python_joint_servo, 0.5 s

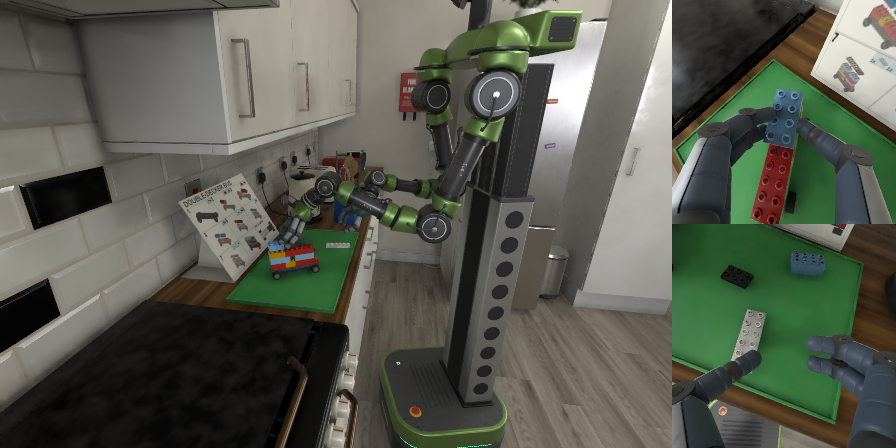R joints -6 -27 129 36 -71 66, 427 -137 975, 67 -3 -74, 16 -97 18, 43, tips 0 -31 130, 12 30 131, -12 29 131. L joints -18 11 103 2 -67 113, 649 116 1037, 55 41 -72, 41 -89 -20, 24, tips 0 21 144, 12 -18 145, -12 -23 146. Torso joints 729. Base. Camera 557 1092 1460, -8 -93 -35, -100 9 0
right.servo_j([-0.103, -0.465, 2.247, 0.630, -1.244, 1.148])
right.gripper.move(0.043)
right.move_thumb(0.000, -0.031, 0.130)
right.move_index(0.012, 0.030, 0.131)
right.move_middle(-0.012, 0.029, 0.131)
left.servo_j([-0.313, 0.189, 1.796, 0.034, -1.164, 1.972])
left.gripper.move(0.024)
left.move_thumb(0.000, 0.021, 0.144)
left.move_index(0.012, -0.018, 0.145)
left.move_middle(-0.012, -0.023, 0.146)
torso.move(0.729)
base.move(0.000, 0.000, 0.000)

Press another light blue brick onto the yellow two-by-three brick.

right.gripper.move(0.044)
right.move_middle(-0.012, 0.030, 0.130)
left.servo_j([-0.312, 0.177, 1.781, 0.039, -1.127, 1.959])
left.gripper.move(0.009)
left.move_thumb(0.000, 0.003, 0.138)
left.move_index(0.012, -0.007, 0.142)
left.move_middle(-0.012, -0.002, 0.138)
